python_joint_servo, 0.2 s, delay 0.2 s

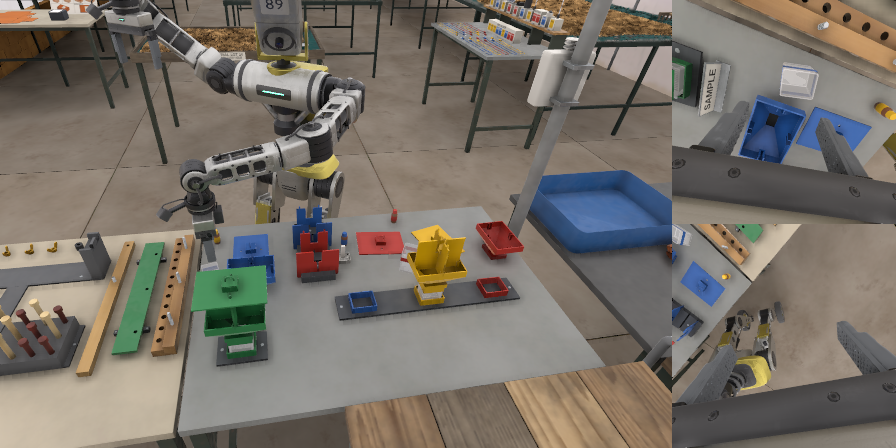R joints 167 56 -125 101 -46 115 -138, 301 -300 1317, 0 0 -100, 0 -100 0, 110. L joints 89 8 -97 56 93 -84 -2, 554 47 970, 0 0 -100, -77 -64 0, 74. Torso joints 464. Base. Camera 1152 621 1651, -74 -29 -61, -38 92 3
right.servo_j([2.914, 0.977, -2.176, 1.757, -0.795, 2.009, -2.408])
right.gripper.move(0.110)
left.servo_j([1.551, 0.143, -1.690, 0.978, 1.624, -1.464, -0.043])
left.gripper.move(0.074)
torso.move(0.464)
base.move(0.000, 0.000, 0.000)

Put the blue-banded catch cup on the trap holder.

right.servo_j([2.913, 0.980, -2.177, 1.762, -0.797, 2.006, -2.406])
left.servo_j([1.486, 0.066, -1.737, 0.914, 1.609, -1.380, 0.064])
torso.move(0.465)
